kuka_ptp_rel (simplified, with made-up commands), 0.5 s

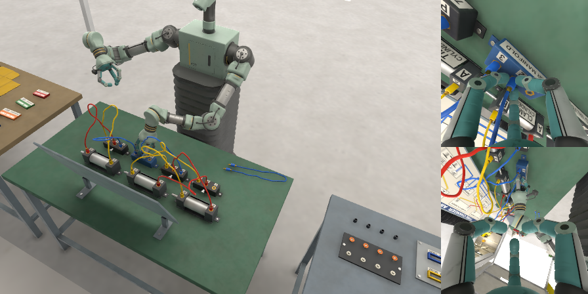R joints 42 56 -5 112 -114 112 30, 464 -279 351, 31 70 -64, -91 41 0, 28, tips 0 -22 133, 19 11 133, -19 11 133. L joints 50 -1 -59 79 62 -107 74, 567 -79 53, 36 -13 -93, -87 31 -38, 16, tips 0 10 142, 15 -10 146, -17 -11 146. Torso joints 439. Base. Camera 1383 710 1234, -64 -28 -71, -45 89 6

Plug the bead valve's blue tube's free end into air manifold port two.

R: PTP_REL {A1 0.00, A2 0.00, A3 -0.06, A4 -0.21, A5 0.01, A6 -0.02, A7 -0.18}
R: GRIP(28.1)
L: PTP_REL {A1 0.05, A2 -0.10, A3 -0.01, A4 -0.27, A5 -0.05, A6 0.13, A7 -0.13}
L: GRIP(52.1)
L: SET_thumb({thumb_x 0.0, thumb_y 22.7, thumb_z 3.2})
L: SET_index({index_x 7.6, index_y -2.5, index_z 0.3})
L: SET_middle({middle_x -3.5, middle_y -0.7, middle_z 0.2})
